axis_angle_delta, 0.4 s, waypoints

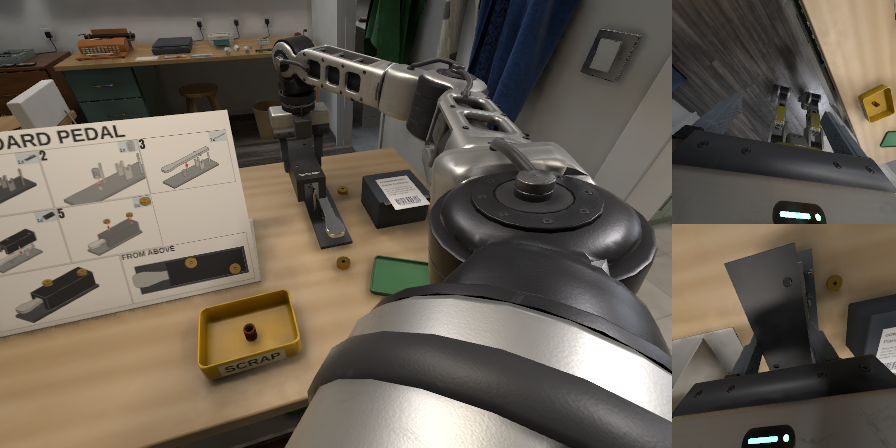R 437 -565 116, 0 0 -100, -71 -71 0, 58. L 367 168 315, 0 0 -100, 0 -100 0, 110. Base. Head -61 40. Camera 81 -75 449, 37 -67 -64, -87 -49 0

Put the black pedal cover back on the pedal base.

right position: -2.5 -2.2 0.0; rotation: -0.05 0.99 0.12 0.1; gripper: 4.7
left position: 0.0 0.0 0.0
base: 0.0 0.0 0.0
